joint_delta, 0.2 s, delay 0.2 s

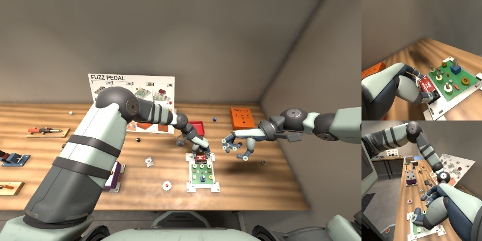R joints 155 35 -13 125 -36 -50 -37, 312 -163 234, -63 44 -64, 57 82 0, 12, tips 14 22 90, 14 57 92, 5 36 62, -8 34 55. L joints 108 -11 19 80 -35 -34 -45, 391 -94 47, -44 -1 -90, 1 100 -1, 25, tips 14 -14 105, 13 -65 105, 5 -38 53, -8 -36 47. Torso joints 739. Base. Head 0 52. Camera 130 -2 645, 62 0 -79, 0 -100 0

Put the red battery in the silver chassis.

R500500500500500500500501t500501500i500500500m500500499r500500500 L469502501467498477505485t502476494i502523494m500500500r500500500 B500500500 E500500
